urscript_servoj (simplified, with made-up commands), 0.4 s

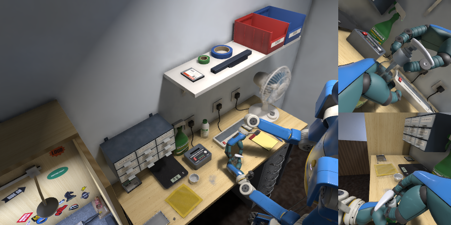R joints 4 13 -6 111 53 -81 -1, 454 -80 876, -28 49 -83, 87 49 -1, 21, tips 15 29 124, 22 65 125, 4 65 124. L joints -2 -2 -30 75 115 -24 -28, 456 -139 811, 4 -100 -3, -100 -4 8, 0, tips 13 -42 122, 19 -35 76, 5 -33 74. Torso joints 668. Base. Camera 316 782 1975, 39 -64 -66, -89 -45 -9
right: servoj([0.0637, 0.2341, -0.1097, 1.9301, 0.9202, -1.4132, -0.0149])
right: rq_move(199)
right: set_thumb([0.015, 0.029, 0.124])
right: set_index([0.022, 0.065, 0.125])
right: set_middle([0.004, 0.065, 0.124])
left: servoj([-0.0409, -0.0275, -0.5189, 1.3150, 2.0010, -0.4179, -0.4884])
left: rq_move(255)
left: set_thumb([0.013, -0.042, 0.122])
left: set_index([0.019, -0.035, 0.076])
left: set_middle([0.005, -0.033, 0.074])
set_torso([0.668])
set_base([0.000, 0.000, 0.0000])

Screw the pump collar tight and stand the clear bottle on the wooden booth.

right: servoj([0.0634, 0.2336, -0.1113, 1.9231, 0.9199, -1.4089, -0.0192])
right: rq_move(237)
right: set_thumb([0.018, 0.050, 0.117])
right: set_index([0.020, 0.049, 0.119])
right: set_middle([0.005, 0.059, 0.122])
left: servoj([-0.0389, -0.0270, -0.5203, 1.3143, 1.9993, -0.4162, -0.4876])
left: set_thumb([0.013, -0.050, 0.120])
left: set_index([0.019, -0.034, 0.071])
left: set_middle([0.006, -0.034, 0.069])
